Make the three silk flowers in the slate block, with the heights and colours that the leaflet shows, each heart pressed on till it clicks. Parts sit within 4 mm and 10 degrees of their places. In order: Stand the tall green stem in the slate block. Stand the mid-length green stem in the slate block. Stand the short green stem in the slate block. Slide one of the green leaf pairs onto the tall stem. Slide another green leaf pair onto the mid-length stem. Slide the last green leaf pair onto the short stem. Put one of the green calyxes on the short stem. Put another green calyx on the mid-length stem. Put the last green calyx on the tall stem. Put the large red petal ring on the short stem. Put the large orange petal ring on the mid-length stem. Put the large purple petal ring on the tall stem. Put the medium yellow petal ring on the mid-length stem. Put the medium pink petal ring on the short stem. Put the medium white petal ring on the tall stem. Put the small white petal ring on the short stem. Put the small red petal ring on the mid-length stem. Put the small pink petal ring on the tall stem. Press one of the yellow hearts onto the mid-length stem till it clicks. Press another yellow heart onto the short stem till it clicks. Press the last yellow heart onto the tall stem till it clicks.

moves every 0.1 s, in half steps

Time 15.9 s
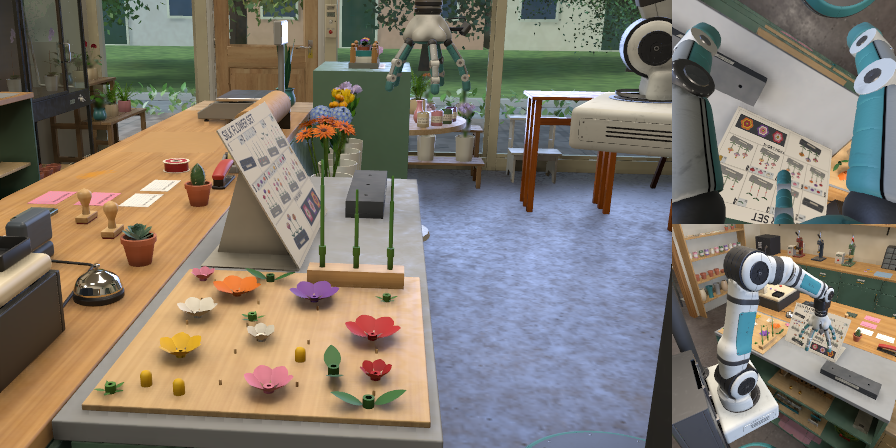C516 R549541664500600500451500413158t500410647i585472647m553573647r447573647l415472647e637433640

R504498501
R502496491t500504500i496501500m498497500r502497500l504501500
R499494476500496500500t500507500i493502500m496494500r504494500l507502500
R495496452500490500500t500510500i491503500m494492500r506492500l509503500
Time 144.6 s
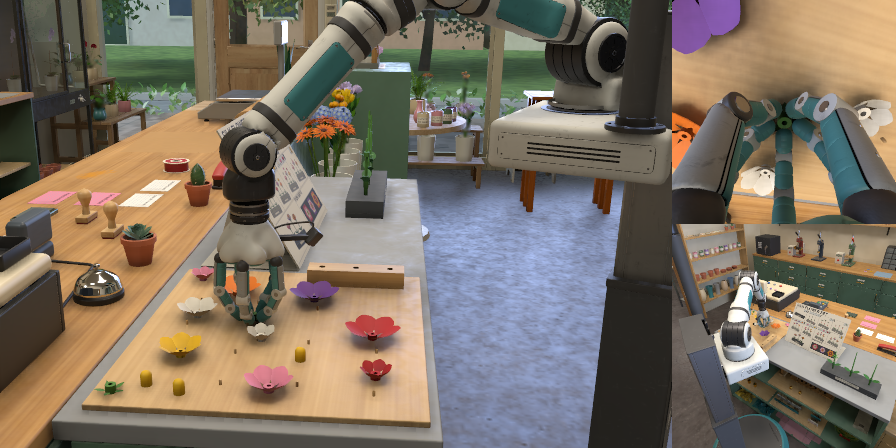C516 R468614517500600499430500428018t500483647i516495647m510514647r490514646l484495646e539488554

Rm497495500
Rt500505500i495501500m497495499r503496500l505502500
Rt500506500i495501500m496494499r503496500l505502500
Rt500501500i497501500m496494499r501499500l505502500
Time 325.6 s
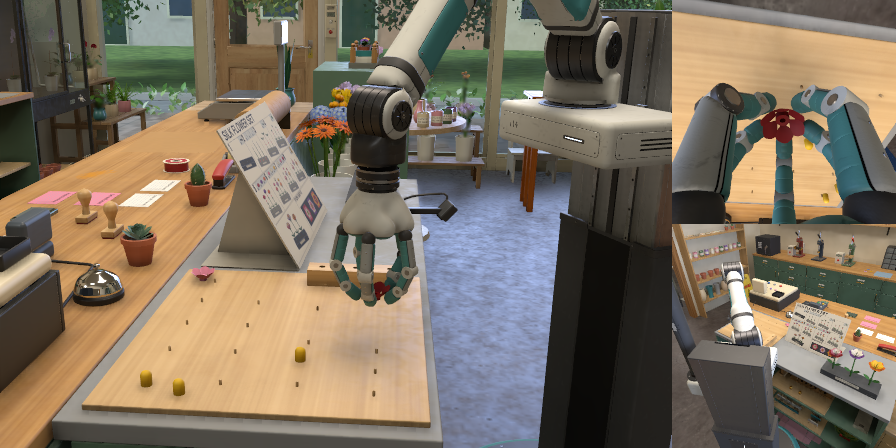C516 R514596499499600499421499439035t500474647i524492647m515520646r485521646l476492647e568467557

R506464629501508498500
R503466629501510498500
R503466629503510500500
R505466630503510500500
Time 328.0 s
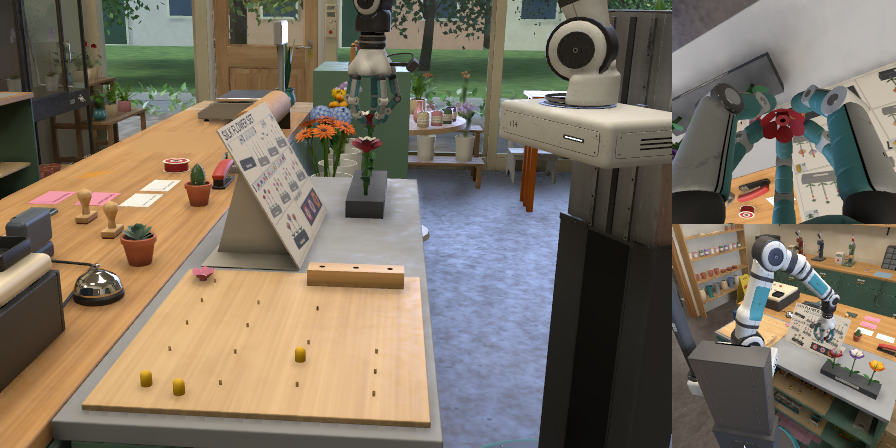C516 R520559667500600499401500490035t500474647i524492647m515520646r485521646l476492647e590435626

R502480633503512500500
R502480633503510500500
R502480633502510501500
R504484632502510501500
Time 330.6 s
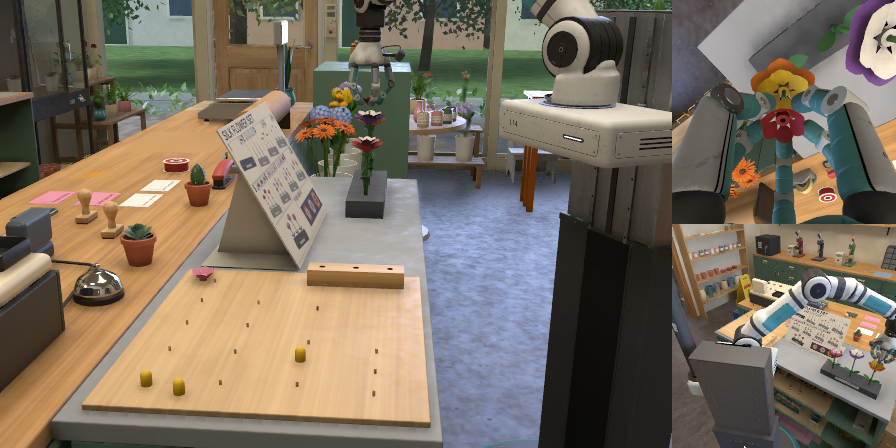C516 R522559740501600499400501507035t500474647i524492647m515520646r485521646l476492647e578460664

R508522491
R505522494
R503518497
R501514498
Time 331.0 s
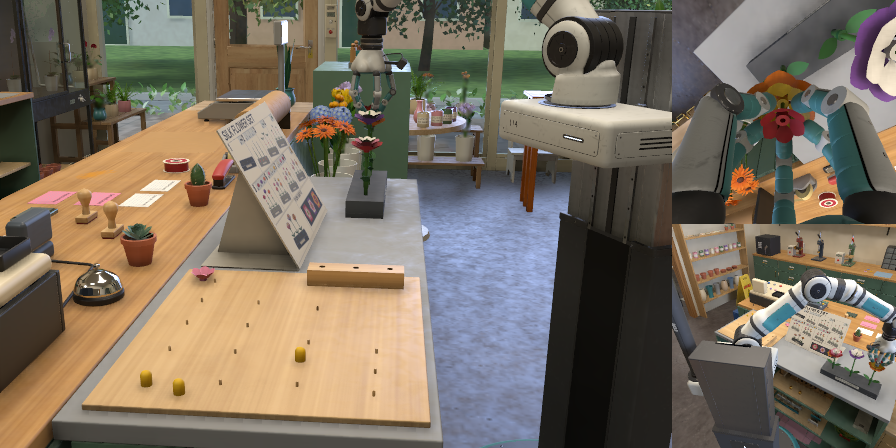C516 R523564739500600499400501507035t500474647i524492647m515520646r485521646l476492647e578460664

R501510498
R501508498
R501504498
R501502498
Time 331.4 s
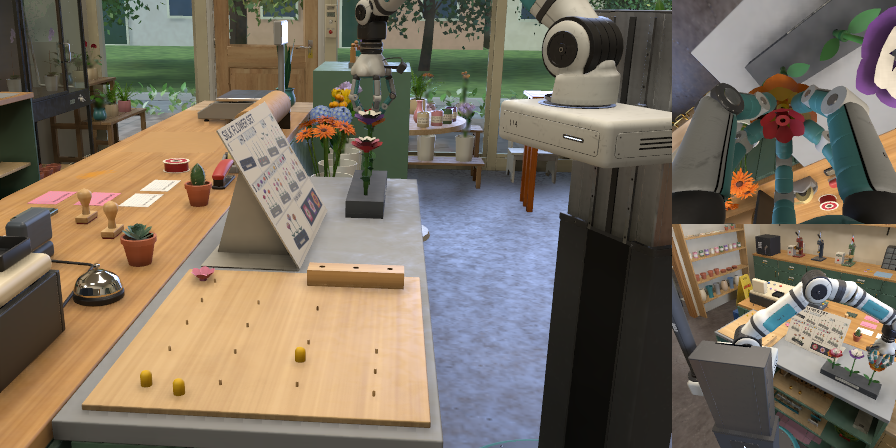C516 R523567739501600499400501507035t500474647i524492647m515520646r485521646l476492647e577461665

hold
hold
hold
Rt500497500i504499500m502503500r498503500l496499500
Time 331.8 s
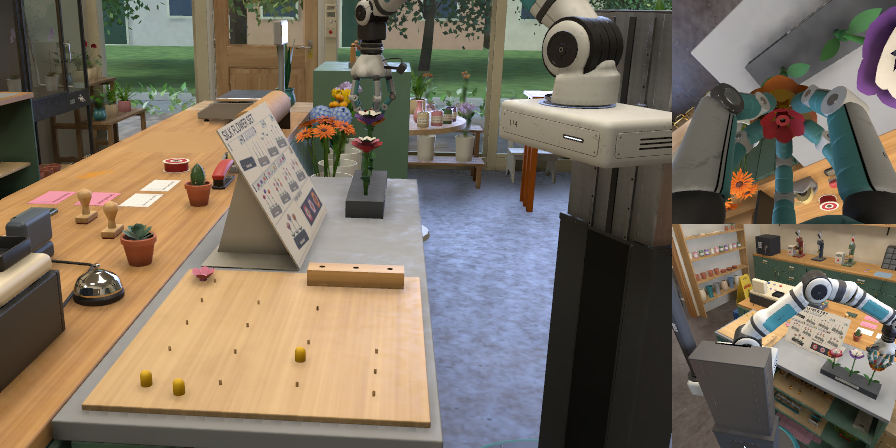C516 R523567739501600499400501507035t500474647i524492647m515520646r485521646l476492647e577461665

Rt500494500i507498500m504506500r496505500l493498500
Rt500494500
Rr497504500
hold
Ri503499501l497499501
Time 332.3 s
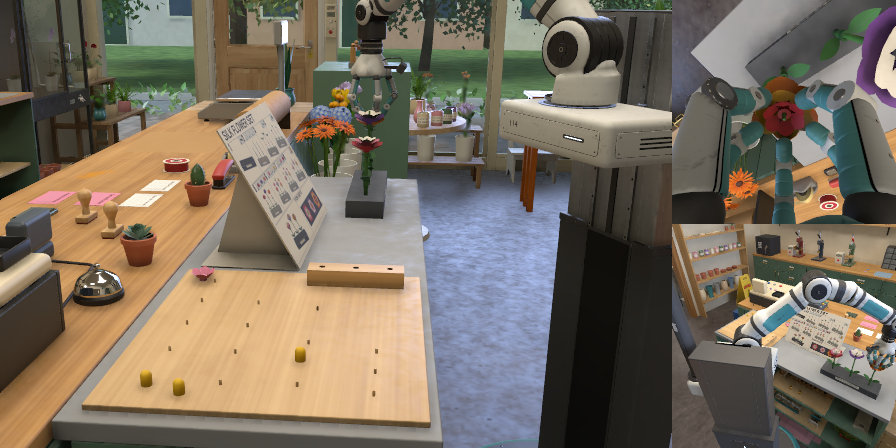C516 R523567739500600500400500507048t500468647i529491646m518526646r482526646l471491646e577461665

Ri503499501m501501501l496499501
hold
Ri504498501r500500501l496498501
hold
Ri502499500l499499500
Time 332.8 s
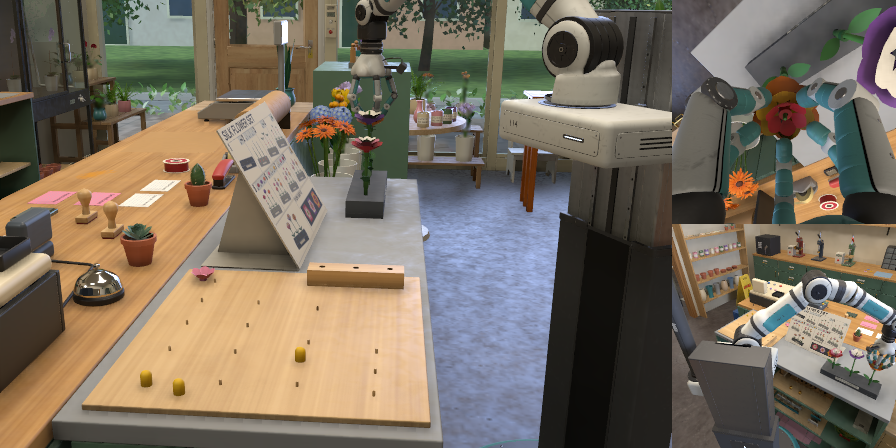C516 R523567739500600500400500507048t500468647i531490647m519526647r482525646l468489647e577461665

Rl501500500
Rr499501500l502501500
hold
R503490497t500499500r498502501l500501500
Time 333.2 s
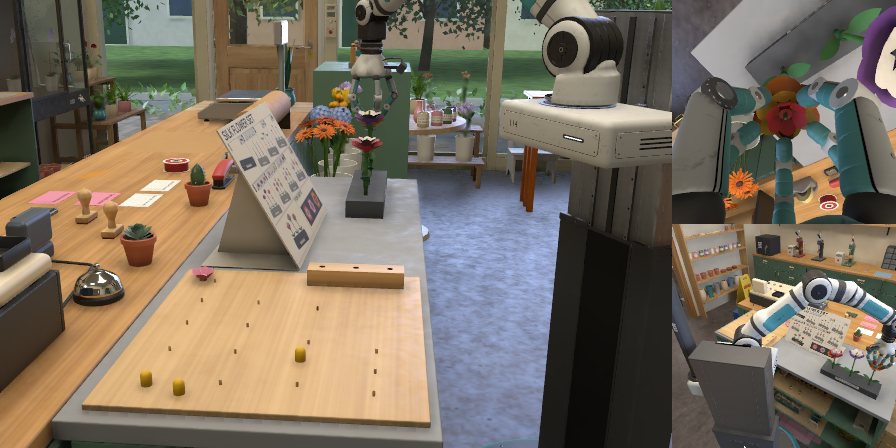C516 R523567739500600499400500507048t500468647i531490646m519526647r482525646l469490647e577461665

R503472497r497503501l499500500
R503456487r499502501
R507448462r500500499
R516450430i499500500
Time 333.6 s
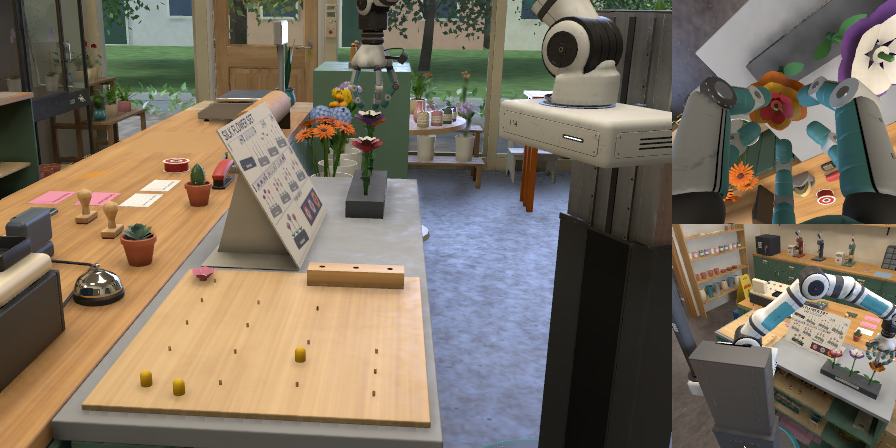C516 R524559736500600500400500507050t500467647i532490646m519526647r480527647l468490647e579456661

R521456398r500499500
R524466378
R525474371
R525480371
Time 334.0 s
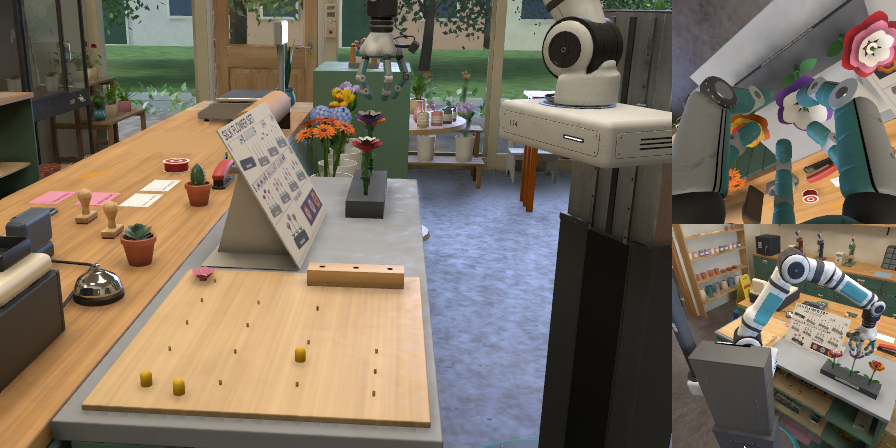C516 R528551711500600500400500507050t500467647i531490646m519526647r480527647l468490647e588442643

R526484369
R526488369497498500500
R525492368
R525494368
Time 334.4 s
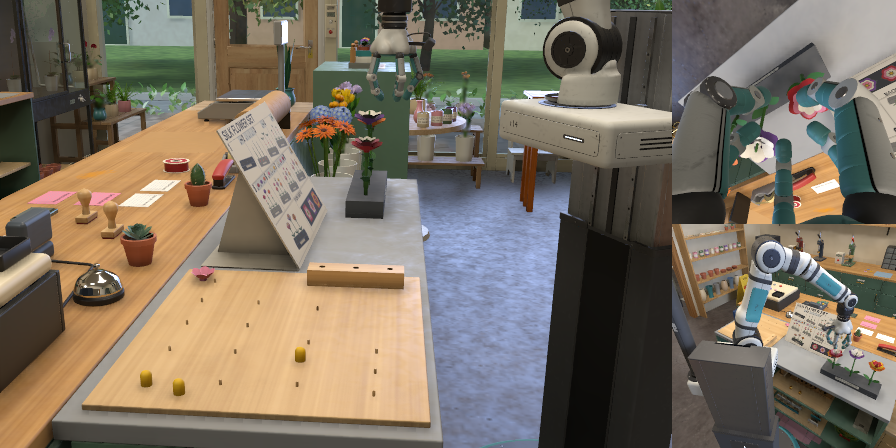C516 R533549683500600500400500506050t500467647i531490646m519526647r480526647l468490647e599433626

R525496368
R527500372
R524502378
R520506400
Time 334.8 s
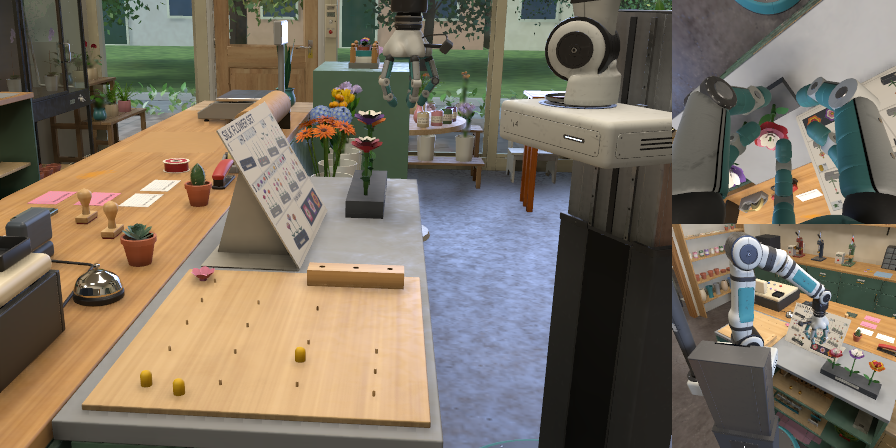C516 R539549656500600500400500506050t500467647i531490646m519526647r480526647l468490647e612430613

R513508430
R506508461
R501504486
hold
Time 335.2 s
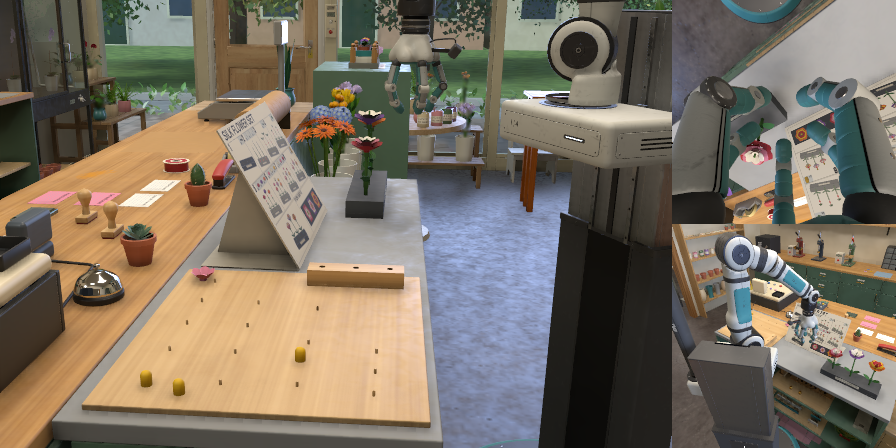C516 R541551645500600500400500506050t500467647i531490646m519526647r480526647l468490647e616430610

R499500502
hold
hold
hold
R500500503
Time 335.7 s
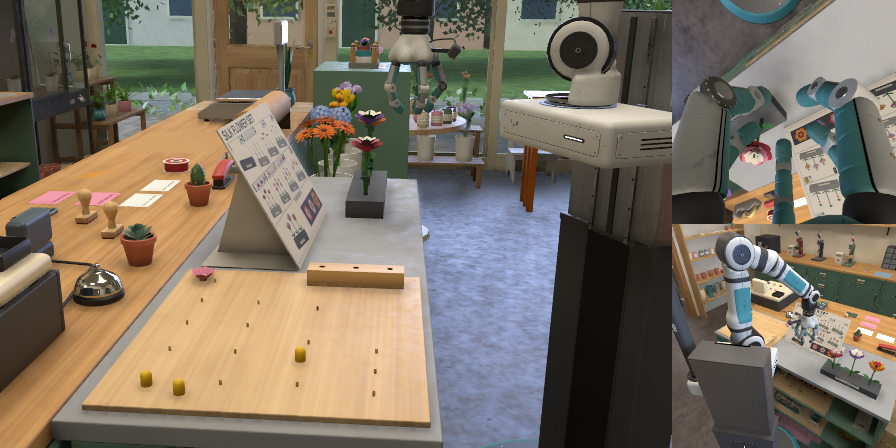C516 R541551645500600499400500506050t500467647i531490646m519526647r480526647l468490647e616430611

hold
R500500503
hold
hold
R490500481
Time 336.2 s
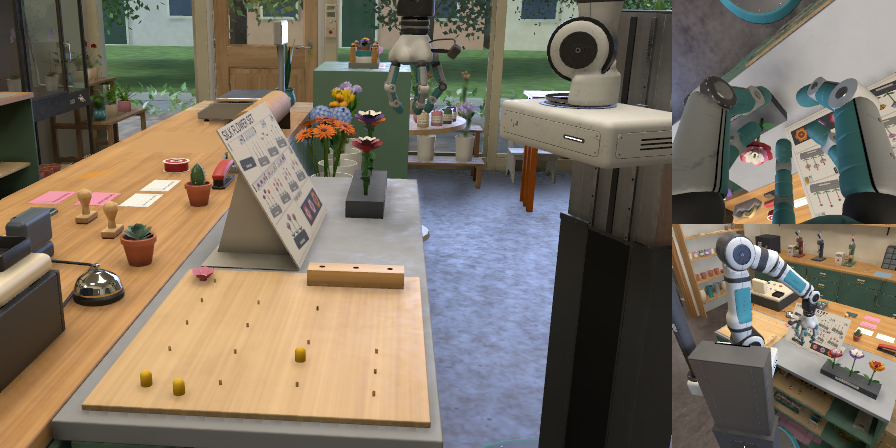C516 R541551646500600499400500506050t500467647i531490646m519526647r480526647l468490647e616430611

R478500457
R464502427500498500500
R452506404
R442512391
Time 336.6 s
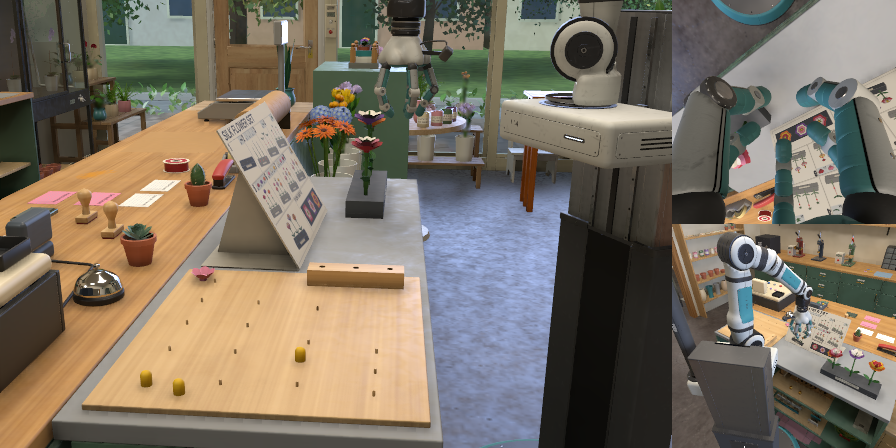C516 R533551631500600500400500505050t500467647i531490646m519526647r480526647l468490647e613430611

R438516385
R437520384
R436524386
R433528389
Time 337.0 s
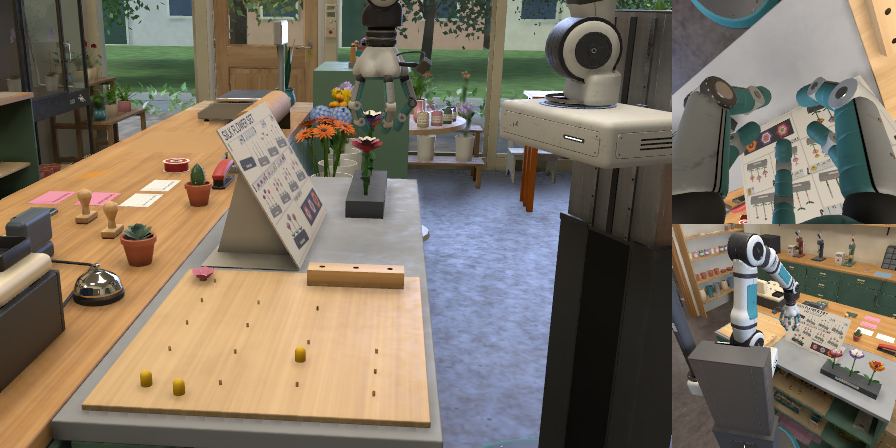C516 R520556606501600500400501505050t500467647i531490646m519526647r480526647l468490647e600431609

R433532392
R431538395
R428542398
R426544401
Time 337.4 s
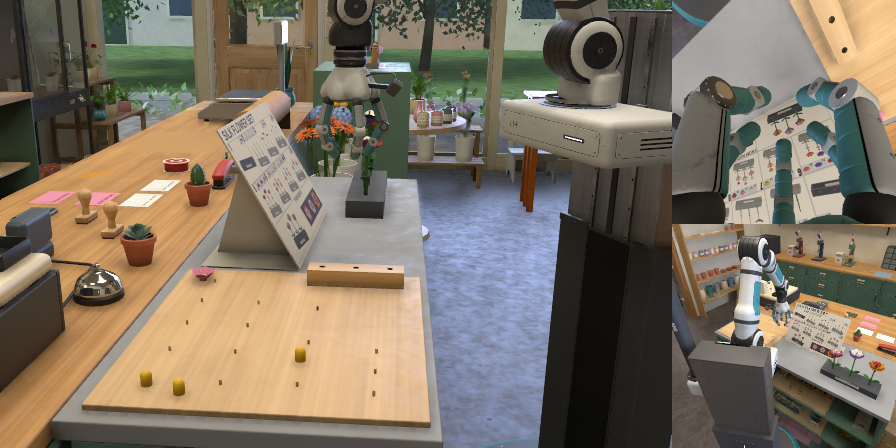C516 R504564583501600500400501505050t500467647i531490646m519526647r480526647l468490647e581437602

R425548405499498502500
R423552411
R418556418
R410560427
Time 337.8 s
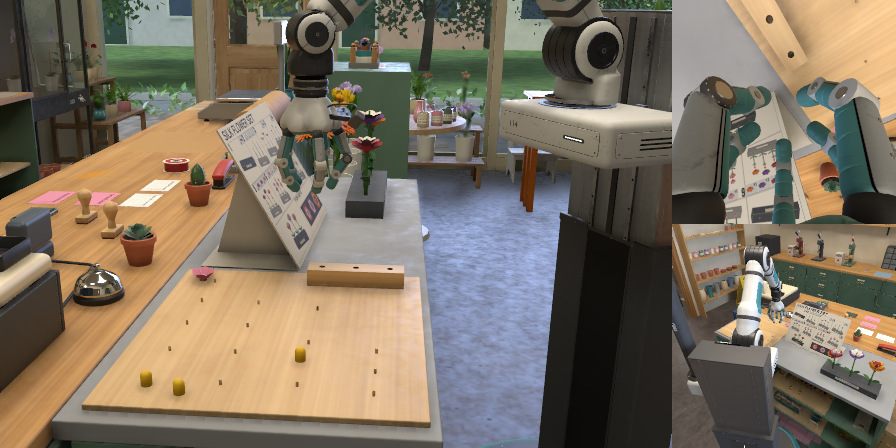C516 R487575563501600501400501504050t500467647i531490646m519526647r480526647l468490647e563451591

R405564436
R401566450
R397568468
R395564492
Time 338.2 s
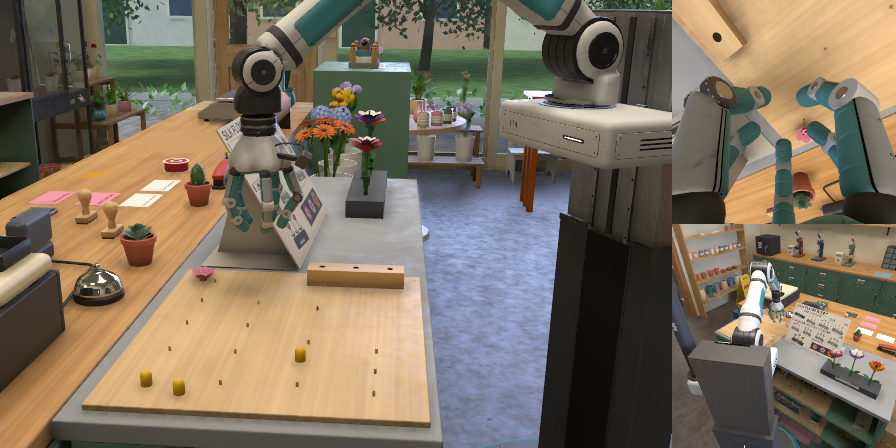C516 R466589551501600500400501504050t500467647i531490646m519526647r480526647l468490647e546473583

R397558512
R406550530
R418542544
R431532550
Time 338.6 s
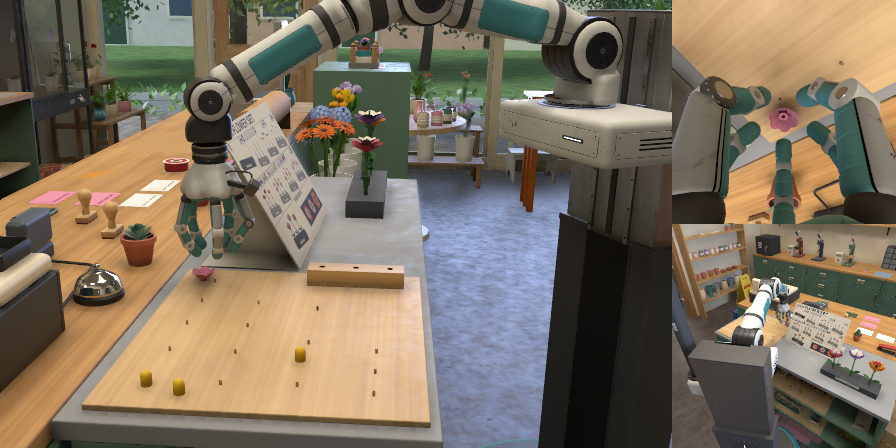C516 R446601555501600500400501504050t500467647i531490646m519526647r480526647l468490647e535498584

R449520544
R470510530
R487502516
hold
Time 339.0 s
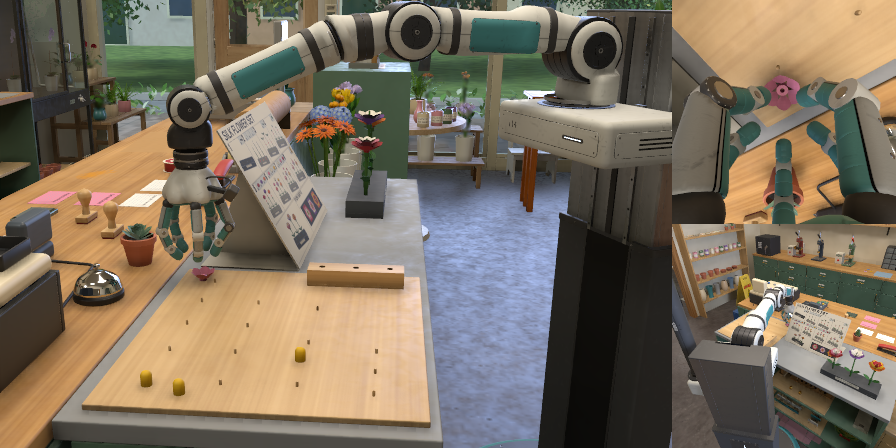C516 R438604562500600500400500504050t500467647i531490646m519526647r480526647l468490647e532510587

hold
R503500503
hold
hold
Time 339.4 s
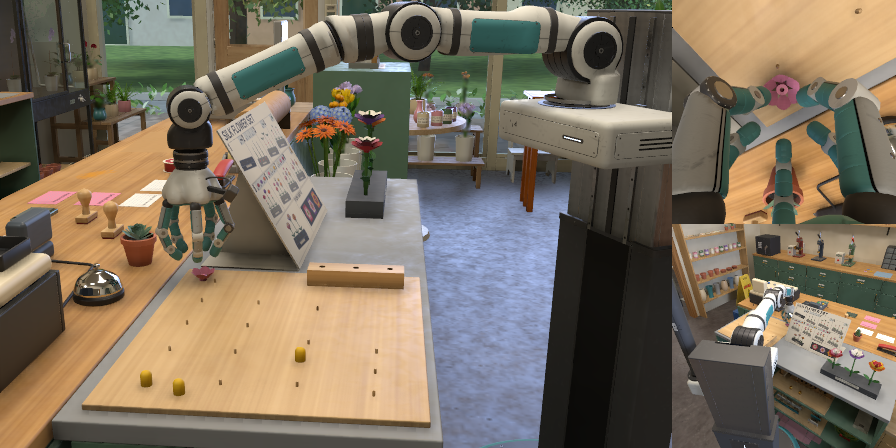C516 R438604562500600500400500504050t500467647i531490646m519526647r480526647l468490647e532510587

R505498504
hold
hold
hold
R507500498
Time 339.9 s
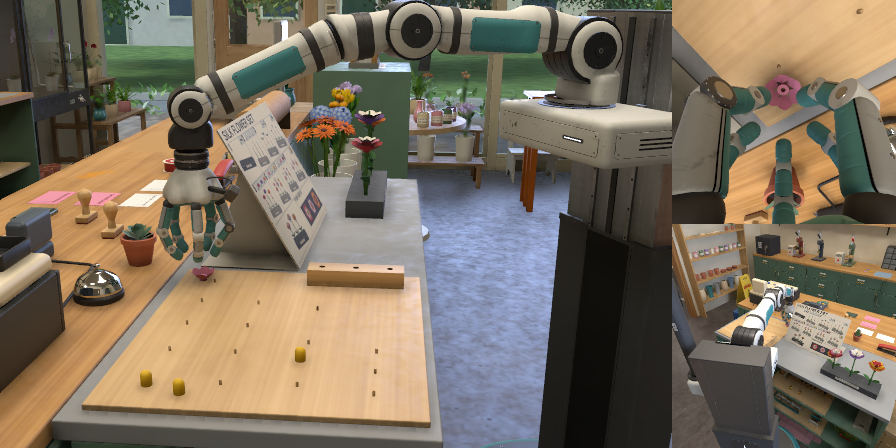C516 R438604562500600500400500504050t500467647i531490646m519526647r480526647l468490647e532509587

R512504494500498500500
R513508493
R512510494
R511512496
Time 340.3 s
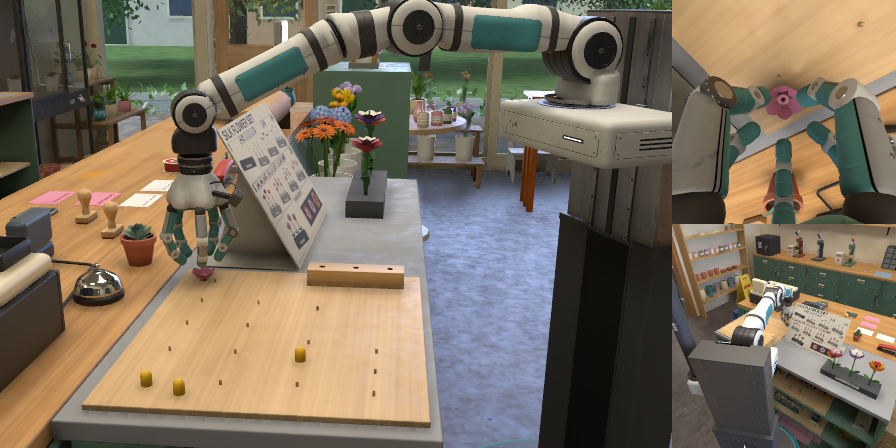C516 R440606561500600500400500503050t500467647i531490646m519526647r480526647l468490647e532508586

R510516498
R506524499
R504528501
R503526503
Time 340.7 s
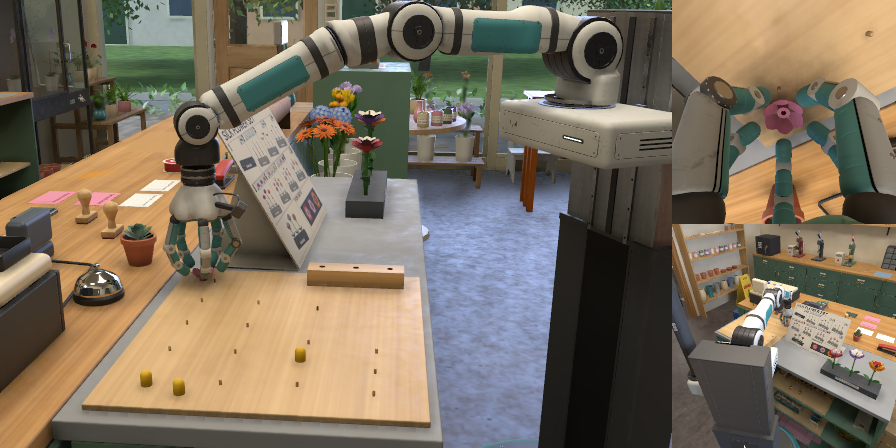C516 R441611560500600500400500503050t500467647i531490646m519526647r480526647l468490647e532510586

R503520503
hold
R502500501
hold
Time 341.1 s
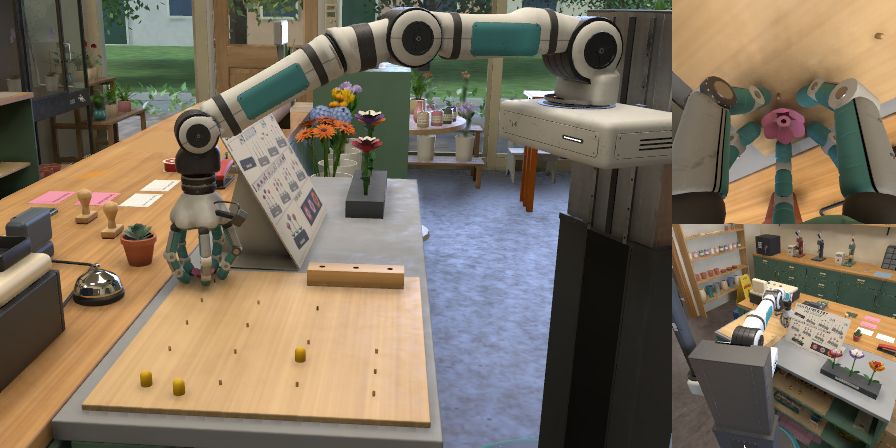C516 R441614560500600500400500503050t500467647i531490646m519526647r480526647l468490647e532512586

hold
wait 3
R503496503
hold
hold
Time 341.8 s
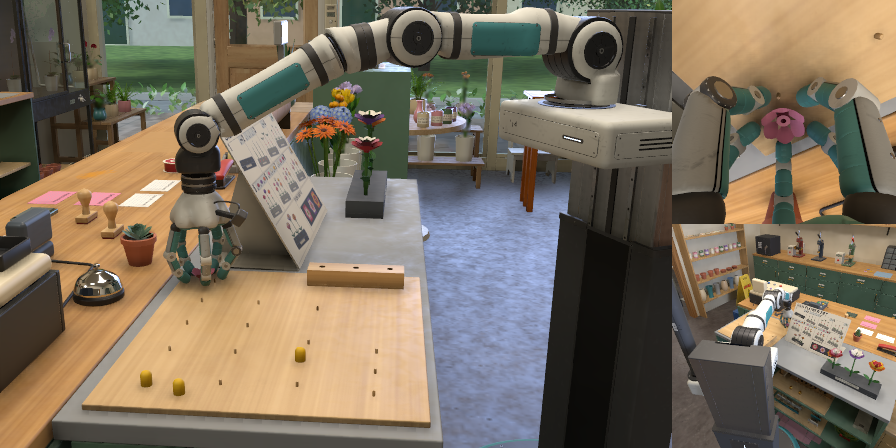C516 R441614560500600500400500503050t500467647i531490646m519526647r480526647l468490647e532512586

hold
Rt500504500i497501500m497496500r503497500l504501500
R500498503t500505500i496502500m496495500r504495500l505502500
Rt500505500i496502500l505502500
Rt500505500i496502500r503496500l505501500
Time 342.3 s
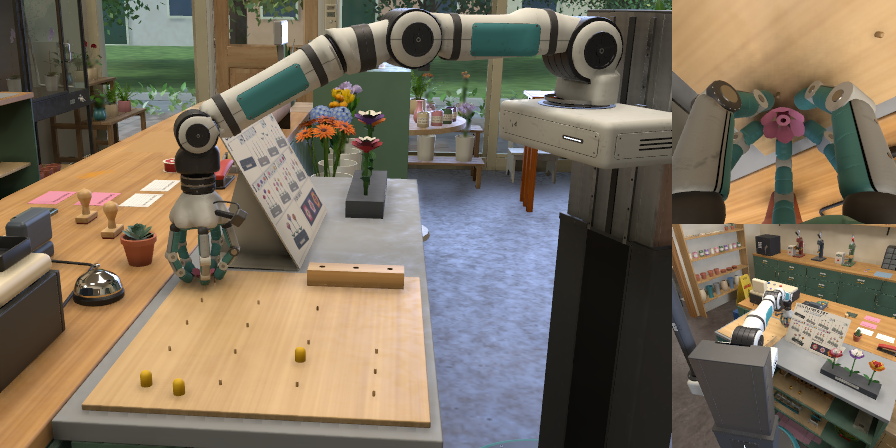C516 R441614560500600500400500503039t500472647i527491646m516522647r484522647l473492647e532513586

Rt500503499i497501499m497496498r503496498l504501498
Rt500505498i494502498m496494497r505494497l507502497
R503496503t500501500i498500500m500499500r501500500l501500500
R503492503t500499500i501500500m501500500r500501500
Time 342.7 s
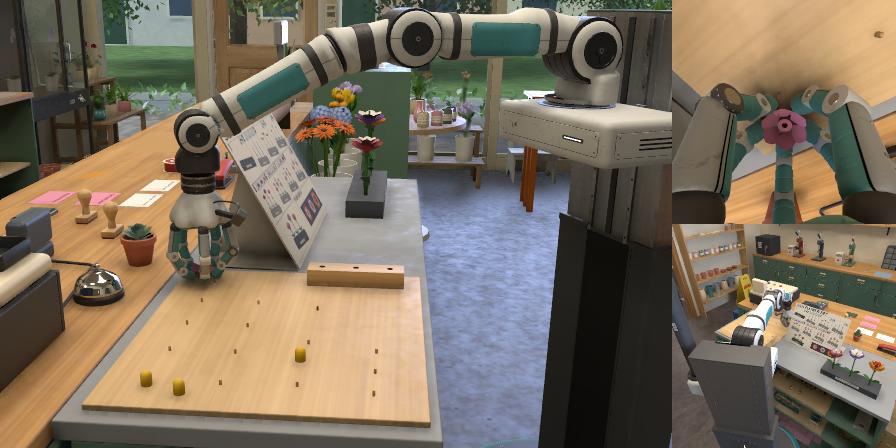C516 R441614560500600500400500503031t500476646i523492646m513518646r487519646l477493646e532513586

R503484503t500502499i497501499m498498499r502498499l503501499
R503478503t500499501i501500501m501502501r498501501l499500501
R502472501i500500501
R502468501
